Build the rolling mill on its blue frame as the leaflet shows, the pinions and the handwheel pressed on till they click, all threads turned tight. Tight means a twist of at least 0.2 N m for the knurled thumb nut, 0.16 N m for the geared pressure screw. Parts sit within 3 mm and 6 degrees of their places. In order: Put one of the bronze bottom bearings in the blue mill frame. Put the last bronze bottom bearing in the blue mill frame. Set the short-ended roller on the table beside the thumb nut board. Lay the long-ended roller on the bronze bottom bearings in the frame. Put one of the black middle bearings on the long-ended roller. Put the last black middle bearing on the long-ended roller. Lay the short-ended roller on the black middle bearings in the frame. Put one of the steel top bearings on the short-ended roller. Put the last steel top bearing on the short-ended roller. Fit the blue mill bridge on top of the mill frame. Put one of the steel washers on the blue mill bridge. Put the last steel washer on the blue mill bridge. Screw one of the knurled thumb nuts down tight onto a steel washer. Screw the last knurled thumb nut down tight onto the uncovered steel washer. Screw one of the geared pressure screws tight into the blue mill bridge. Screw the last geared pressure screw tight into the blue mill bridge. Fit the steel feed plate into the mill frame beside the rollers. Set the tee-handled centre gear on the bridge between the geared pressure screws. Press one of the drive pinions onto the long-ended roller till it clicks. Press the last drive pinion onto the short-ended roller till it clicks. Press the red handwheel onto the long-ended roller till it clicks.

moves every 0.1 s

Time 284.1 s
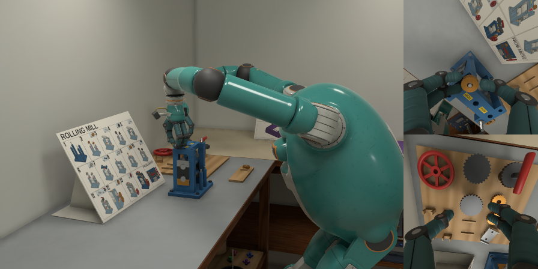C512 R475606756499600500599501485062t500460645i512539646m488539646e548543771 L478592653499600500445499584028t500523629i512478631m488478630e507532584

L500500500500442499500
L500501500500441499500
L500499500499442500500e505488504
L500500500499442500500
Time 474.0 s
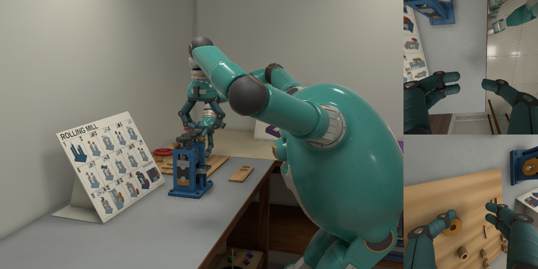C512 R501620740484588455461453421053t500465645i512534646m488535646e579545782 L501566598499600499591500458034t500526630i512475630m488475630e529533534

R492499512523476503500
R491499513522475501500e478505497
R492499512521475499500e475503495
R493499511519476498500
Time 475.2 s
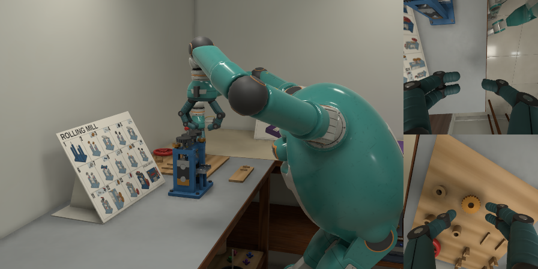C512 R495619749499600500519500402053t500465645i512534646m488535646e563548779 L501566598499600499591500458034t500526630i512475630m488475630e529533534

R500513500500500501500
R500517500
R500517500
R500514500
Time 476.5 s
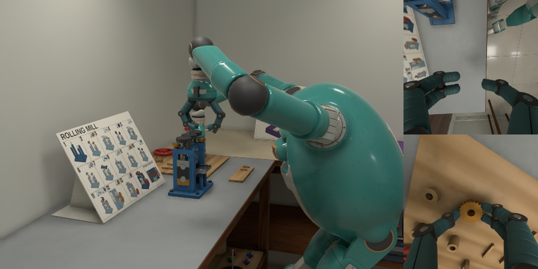C512 R495628749498600500519500402036t500473646i512526647m488525647e562551779 L501566598499600499591500458034t500526630i512475630m488475630e529533533

Rt500533484i500475491m500477491
Ri500475490m500476491
Rt500532484i500472489m500474490
Rt500532485
hold
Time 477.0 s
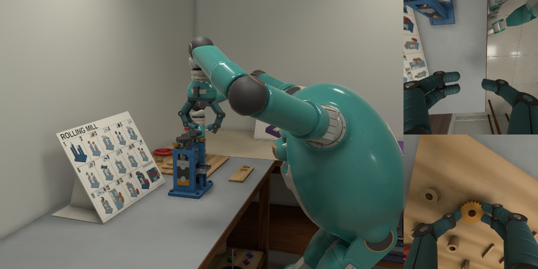C512 R495628749498600500519500402032t500476644i512526646m488525646e562551779 L501566598499600499591500458034t500526630i512475630m488475630e529533533

hold
R500493500497503501500
R501485499494507502500
R502481494491513502500
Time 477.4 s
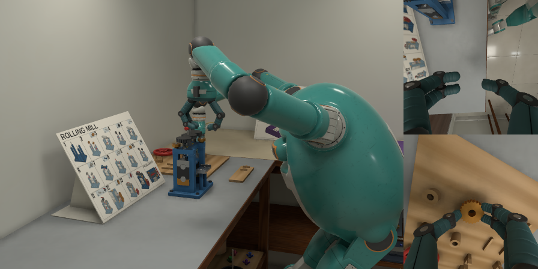C512 R496624749496600494511494401032t500476644i512526646m488525646e564550780 L501566598499600499591500458034t500526630i512475630m488475630e529533534

R502482489487518502500
R502487486482522502500
R504492483480524500500
R504494479479525499500
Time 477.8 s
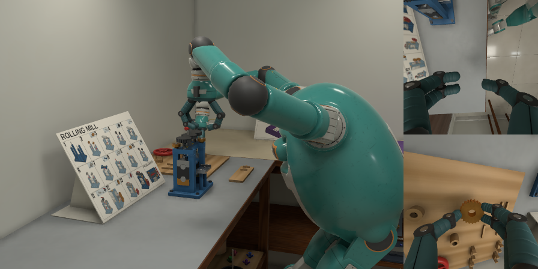C512 R497619741489595470479468408032t500476644i512526646m488525646e571547781 L501566598499600499591500458034t500526630i512475630m488475630e529533533

R504494475478525497500
R504493474477524495500
R505494474476522494500
R505494474476521493500
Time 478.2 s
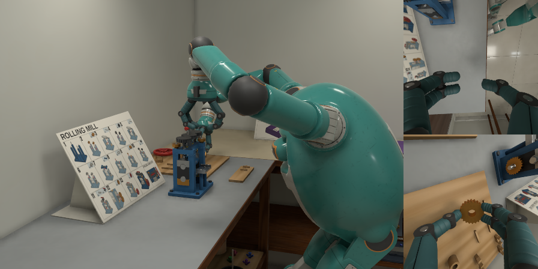C512 R499616729481581444446444437032t500476644i512526646m488525646e577545782 L501566598499600499591500458034t500526630i512475630m488475630e529533533

R505494473476520491500
R504494473475519489500
R504494473474517488500
R504494473474516487500
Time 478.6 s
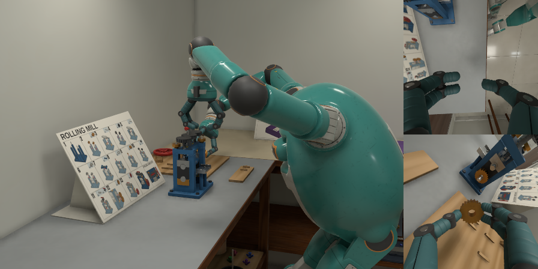C512 R500613717474559424424439479032t500476644i512526646m488525646e579546783 L501566598499600499591500458034t500526630i512475630m488475630e529533533

R504495474474514485500
R503496477473512484500
R501496480472511484500
R499497476472509483500
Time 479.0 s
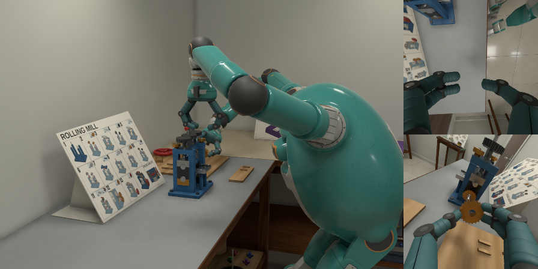C512 R501611706470532410410459515032t500476644i512526646m488525646e576550783 L501566598499600499591500458034t500526630i512475630m488475630e529533533

R498497471473507482500e481519499
R496497469474505483500
R494498471477504485500
R495500479482502488500
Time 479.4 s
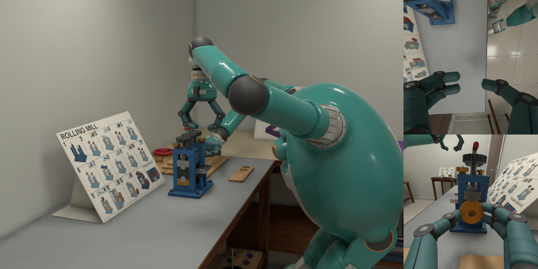C512 R500610693469506405405492531032t500476644i512526646m488525646e567560782 L501566598499600499591500458034t500526630i512475630m488475630e529533533

R496499488488501492500
R499500494494500496500
R500500498
hold
hold
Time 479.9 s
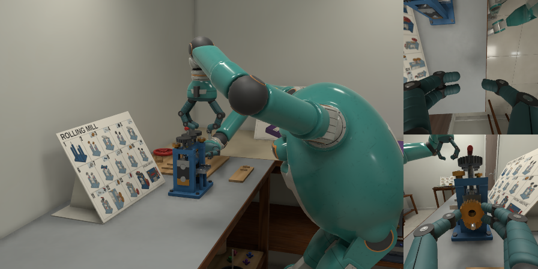C512 R499610691469500405405499531032t500476644i512526646m488525646e564564781 L501566598499600499591500458034t500526630i512475630m488475630e529533533

Rt500531486
R499500498
R499500496
R499500495
R499500495499501500500
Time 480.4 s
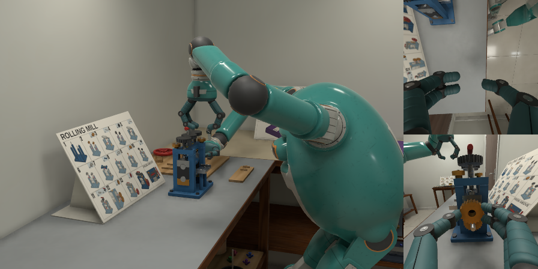C512 R499610690469500405405499531032t500476644i512526646m488525646e564565781 L501566598499600499591500458034t500526630i512475630m488475630e529533533

R498500495
R498500495
R499500495
R499500495
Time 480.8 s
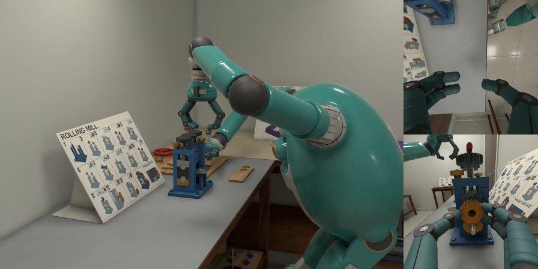C512 R498610688468499405405499532032t500476644i512526646m488525646e563566781 L501566598499600499591500458034t500526630i512475630m488475630e529533533

R498500496
R498499496
R499499495
R499500494
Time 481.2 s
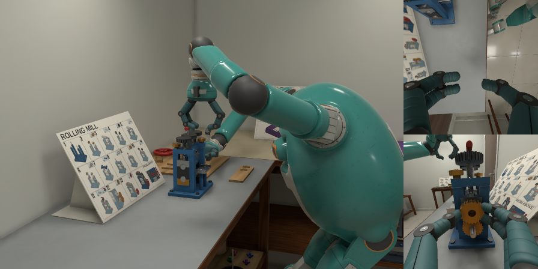C512 R497610686468499405405499532032t500476644i512526646m488525646e562567780 L501566598499600499591500458034t500526630i512475630m488475630e529533533

R499500494
R499500495
R499500495
R499500495
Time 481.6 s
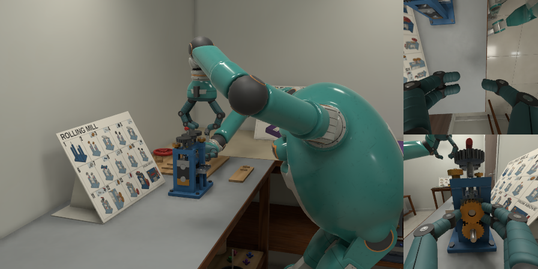C512 R497610684468499405405500532032t500476644i512526646m488525646e561568780 L501566598499600499591500458034t500526630i512475630m488475630e529533533

hold
hold
hold
R499500495
R497500491
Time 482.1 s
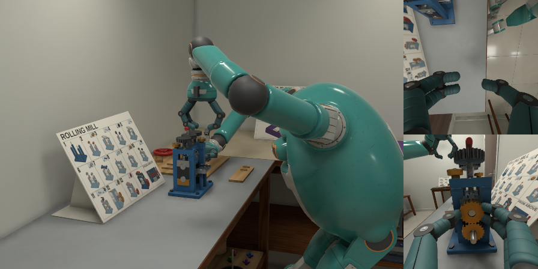C512 R496610683467499405405500533032t500476644i512525646m488524646e560569780 L501566598499600499591500458034t500526630i512475630m488475630e529533534

R497500489
R496500487t500532485i500473491m500475491
hold
hold
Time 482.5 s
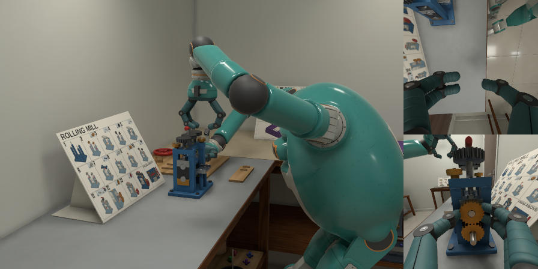C512 R496610683467499406406499533032t500476644i512525646m488524645e560569780 L501566599499600499591500457034t500526630i512475630m488475630e529533534

R498500492
R499500494
R499500494
R499500494
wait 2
R500500497
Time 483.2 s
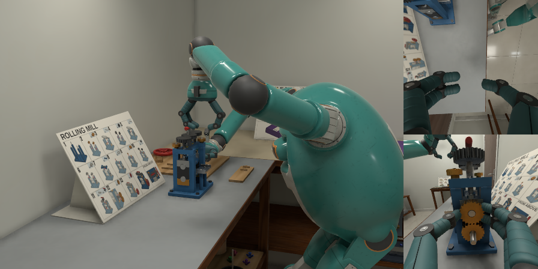C512 R496610683467499406406499533032t500476644i512525646m488524645e560569780 L501566598499600499591500458034t500526630i512475630m488475630e529533533

R501500500t500525490i500480494m500481494
Rt500509497i500493498m500493498
R500501500t500499500i500501500m500501500
Rt500498500i500502500m500502500
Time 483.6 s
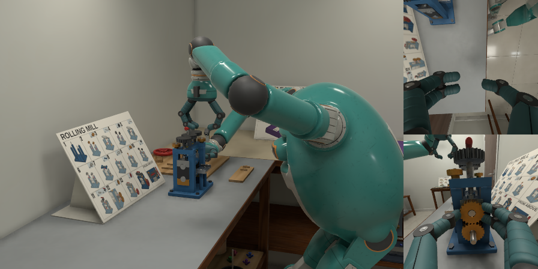C512 R496610683468499405405500532035t500475645i512527646m488526646e560569780 L501566598499600499591500458034t500526630i512475630m488475630e529533533

Rt500497500i500502500m500502500
R500500499500500500500t500496500i500503500m500503500
R500500500i500503500m500503500
hold
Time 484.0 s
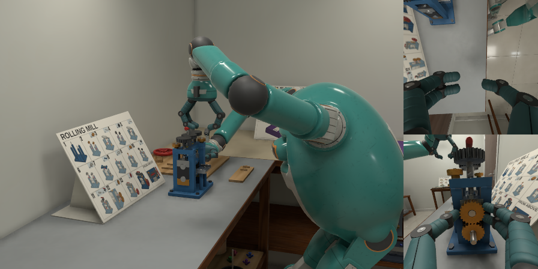C512 R496610683468499405405499532042t500471645i512530646m488529646e560569780 L501566598499600499591500458034t500526630i512475630m488475630e529533533

Rt500498500
Rt500498500m500502500
Rt500498501m500502501
Rt500498501 Lt500502502i500498502m500498502
Lt500511511i500488511m500488511
Ri500501500 Lt500529517i500470517m500470517
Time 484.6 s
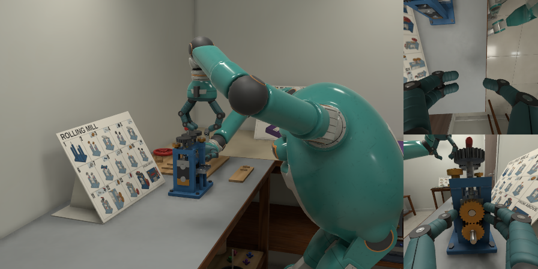C512 R496610683468499405405499532047t500467646i512531646m488532647e560569780 L501566598499600499591500458046t500532636i512469637m488469637e529533533

Lt500539514i500462514m500462514
Lt500537506i500467507m500467507
hold
Lt500511498i500488499m500488499
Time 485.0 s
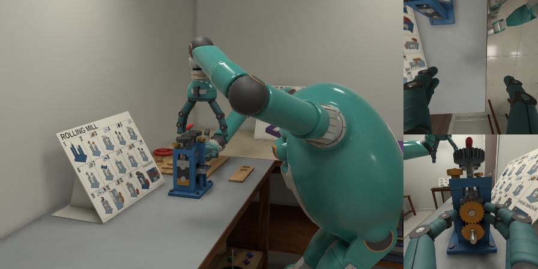C512 R496610683468499405405499532048t500467646i512532646m488532647e560569780 L501566598499600499591500458125t500573646i512431648m488431647e529533533

Li500494499
hold
R502500505501500501500
R505500514502500501500
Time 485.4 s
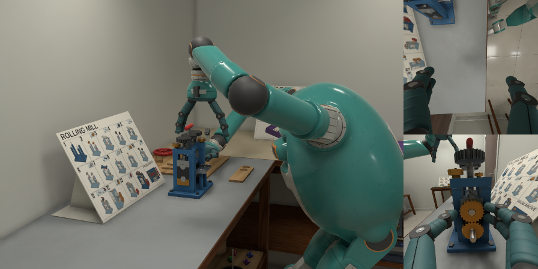C512 R497610685468500405405498532048t500467646i512532646m488532647e561568780 L501566598499600499591500458126t500575645i512426647m488426647e529533533

R508500527507500502500
R509500540516499505500
R505500546520498507500t500492500i500508500m500508500
R499501547519498506500t500483500i500517500m500517500
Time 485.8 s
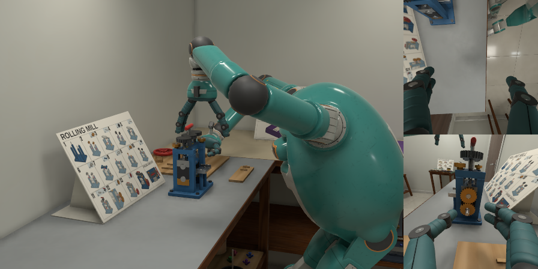C512 R499611702468519407406484529054t500464646i512535646m488535647e570556783 L501566598499600499591500458126t500575645i512426647m488426647e529533533

R494501542519497506500t500476500i500524500m500524500
R491501535523495507500t500477500i500524500m500524500
R487501531526493507500i500516500
R481502534526493507500
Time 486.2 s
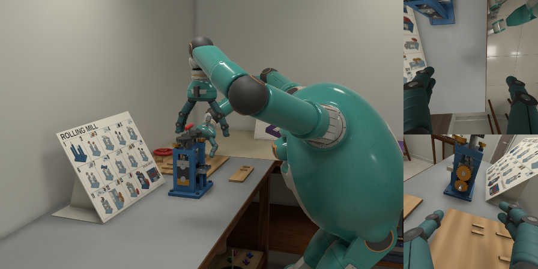C512 R494612719471547416407466513104t500439646i512560647m488560647e575549783 L501566598499600499591500458126t500575645i512426647m488426647e529533533

R477503537526492506500
R476504539525491505500
R475504540524490505500
R474504540524489504500
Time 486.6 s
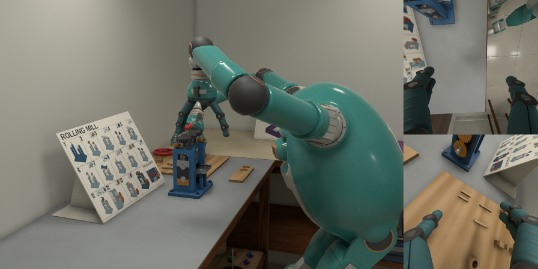C512 R483614736477572435410458486106t500438646i512561647m488561647e569549781 L501566598499600499591500458126t500575645i512426647m488426647e529533533

R474505539524488503500
R474505539523487502500e469503489
R474504539522486501500e465503487
R474504539522486500500e465502485
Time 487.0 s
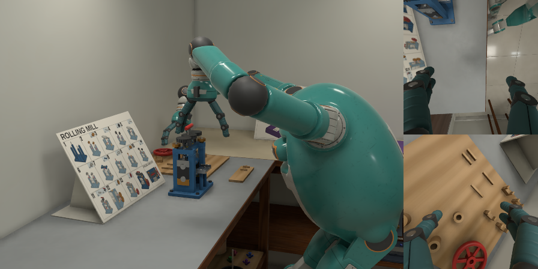C512 R472616754485590459417466455107t500438646i512561647m488561647e556551777 L501566598499600499591500458126t500575645i512426647m488426647e529533534

R474505538522485500500
R474505538522484499500
R475505536520485497500
R476506533518486496500
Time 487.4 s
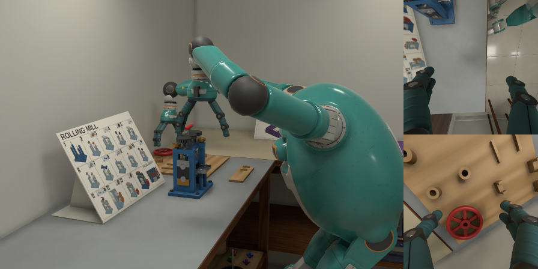C512 R461618772494599485429486431107t500438646i512561647m488561647e539554767 L501566598499600499591500458126t500575645i512426647m488426647e529533534

R481505527515488497500
R487503519511491498500
R492502512507495498500
R496502505504498499500
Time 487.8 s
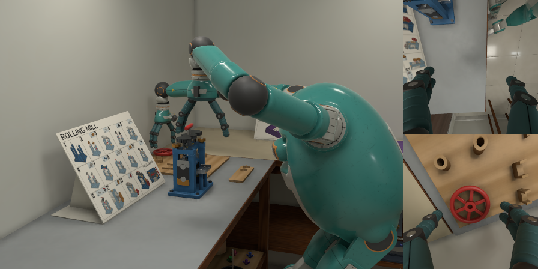C512 R456619780499600499437498423107t500438646i512561647m488561647e527557755 L501566598499600499591500458126t500575645i512426647m488426647e529533534

hold
hold
hold
R500506499
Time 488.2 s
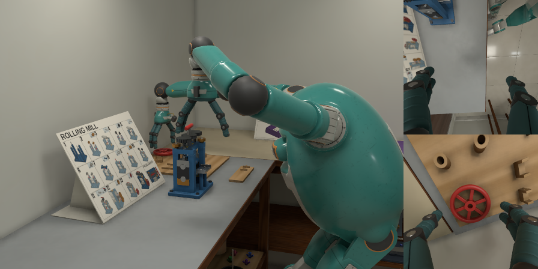C512 R456619780499600500437499422107t500438646i512561647m488561647e527557755 L501566598499600499591500458126t500575645i512426647m488426647e529533534

R500513500
R501517501
R501517500
R500514500501500500500
